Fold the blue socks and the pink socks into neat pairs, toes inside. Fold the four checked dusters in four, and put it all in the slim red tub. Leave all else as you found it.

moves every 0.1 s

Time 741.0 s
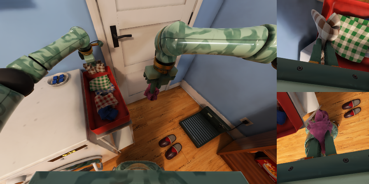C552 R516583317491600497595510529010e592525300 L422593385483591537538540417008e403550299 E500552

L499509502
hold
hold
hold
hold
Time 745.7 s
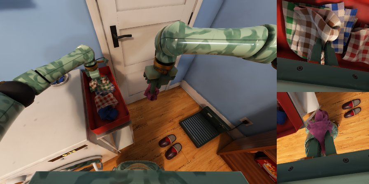C552 R516583317491600497595510529010e592525300 L433613361497600507541507409008e399559294 E500552

L503501492497500499500
L502501495
L501500497
hold
hold
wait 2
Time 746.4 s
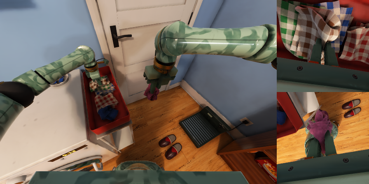C552 R516583317491600497595510529010e592525300 L433613359498600505541505409008e399559294 E500552

L501502499498500499500
L502505497497500498500
L502508496495500498500
L502509495494500497500
L502510495493500497500
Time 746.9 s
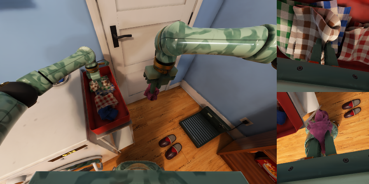C552 R516583317491600497595510529010e592525300 L434617358501600498541498409008e401560295 E500552

L502511496494500497500
L501510497495500497500
L501508498496500498500
L500506498497500499500
L501504499498500499500
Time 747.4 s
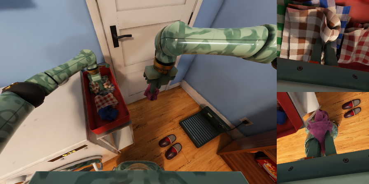C552 R516583317491600497595510529010e592525300 L435622357505599489541488410008e405562296 E500552

L500502499
hold
hold
hold
L501499498499500500504
